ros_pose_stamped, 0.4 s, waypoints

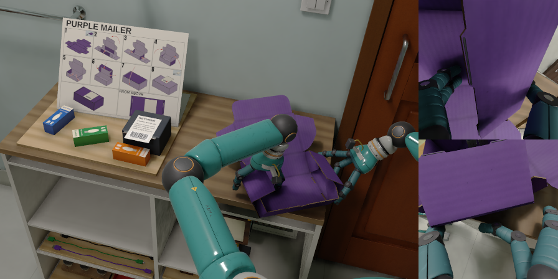R 635 -55 28, -6 72 -70, 100 7 -1, 111, tips 0 -85 141, 12 95 135, -12 -9 130. L 600 162 29, 10 19 -98, -23 96 16, 96, tips 0 57 146, 12 -55 146, -12 -56 147. Base. Camera -350 329 995, 76 -2 -64, 0 -100 4
right_pose: {position: {x: 0.6348, y: -0.0552, z: 0.0276}, orientation: {x: -0.628, y: -0.673, z: -0.262, w: 0.289}}
right_gripper: {position: 0.1109}
right_thumb: {thumb_x: 0.0000, thumb_y: -0.0848, thumb_z: 0.1406}
right_index: {index_x: 0.0115, index_y: 0.0954, index_z: 0.1351}
right_middle: {middle_x: -0.0115, middle_y: -0.0089, middle_z: 0.1302}
left_pose: {position: {x: 0.6005, y: 0.1623, z: 0.0291}, orientation: {x: -0.109, y: 0.988, z: 0.089, w: 0.062}}
left_gripper: {position: 0.0957}
left_thumb: {thumb_x: 0.0000, thumb_y: 0.0572, thumb_z: 0.1456}
left_index: {index_x: 0.0115, index_y: -0.0555, index_z: 0.1462}
left_middle: {middle_x: -0.0115, middle_y: -0.0558, middle_z: 0.1468}
base: {forward: 0.0000, left: 0.0000, turn_left: 0.000}

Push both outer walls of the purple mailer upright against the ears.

right_pose: {position: {x: 0.6455, y: -0.0481, z: 0.0127}, orientation: {x: -0.566, y: -0.725, z: -0.216, w: 0.327}}
right_gripper: {position: 0.1116}
right_thumb: {thumb_x: 0.0000, thumb_y: -0.0896, thumb_z: 0.1379}
right_index: {index_x: 0.0115, index_y: 0.0951, index_z: 0.1357}
right_middle: {middle_x: -0.0115, middle_y: -0.0092, middle_z: 0.1300}
left_pose: {position: {x: 0.6001, y: 0.1635, z: 0.0212}, orientation: {x: -0.106, y: 0.988, z: 0.097, w: 0.059}}
left_thumb: {thumb_x: 0.0000, thumb_y: 0.0561, thumb_z: 0.1457}
left_index: {index_x: 0.0115, index_y: -0.0566, index_z: 0.1472}
left_middle: {middle_x: -0.0115, middle_y: -0.0556, middle_z: 0.1465}
